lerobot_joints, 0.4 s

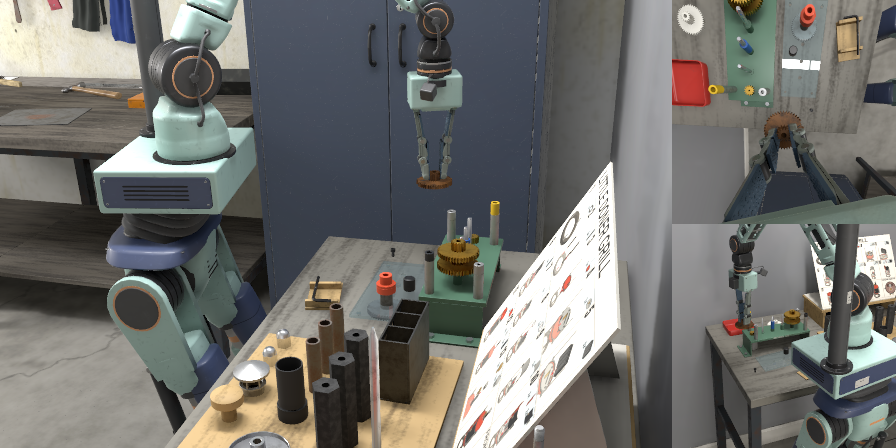R joints -34 29 -20 112 14 41 86, 458 133 193, 0 0 -100, -99 -16 0, 19. Torso joints 417. Base. Camera 490 -1288 672, -15 91 -38, 99 14 -5
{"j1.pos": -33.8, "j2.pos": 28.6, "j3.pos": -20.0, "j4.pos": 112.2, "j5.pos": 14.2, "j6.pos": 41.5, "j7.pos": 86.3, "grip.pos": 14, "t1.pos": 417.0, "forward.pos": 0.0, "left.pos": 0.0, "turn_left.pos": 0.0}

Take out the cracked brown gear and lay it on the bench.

{"j1.pos": -32.1, "j2.pos": 37.8, "j3.pos": -15.5, "j4.pos": 113.8, "j5.pos": 18.9, "j6.pos": 30.9, "j7.pos": 84.4, "grip.pos": 0, "t1.pos": 417.0, "forward.pos": -0.2, "left.pos": 0.1, "turn_left.pos": 0.0}
